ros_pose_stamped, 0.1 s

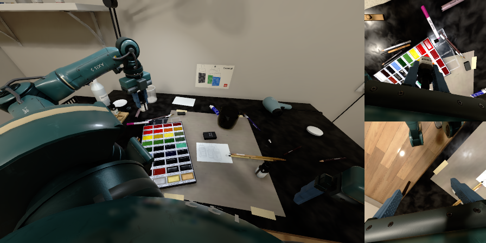R 333 -115 176, 0 0 -100, 0 100 0, 110. L 279 510 182, 1 -1 -100, 99 14 0, 29. Base. Head 46 41. Camera 88 60 475, 52 54 -66, 72 -70 0
right_pose: {position: {x: 0.3334, y: -0.1152, z: 0.1763}, orientation: {x: 0.000, y: 1.000, z: 0.000, w: 0.000}}
right_gripper: {position: 0.1100}
left_pose: {position: {x: 0.2788, y: 0.5101, z: 0.1824}, orientation: {x: 0.655, y: 0.756, z: -0.001, w: 0.005}}
left_gripper: {position: 0.0288}
base: {forward: 0.0000, left: 0.0000, turn_left: 0.000}
head: {pan: 0.800, tilt: 0.722}

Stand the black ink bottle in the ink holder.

right_pose: {position: {x: 0.3333, y: -0.1156, z: 0.1754}, orientation: {x: 0.000, y: 1.000, z: 0.000, w: 0.000}}
left_pose: {position: {x: 0.2456, y: 0.5661, z: 0.1794}, orientation: {x: 0.614, y: 0.789, z: 0.000, w: 0.000}}
left_gripper: {position: 0.0004}
base: {forward: 0.0000, left: 0.0001, turn_left: 0.000}
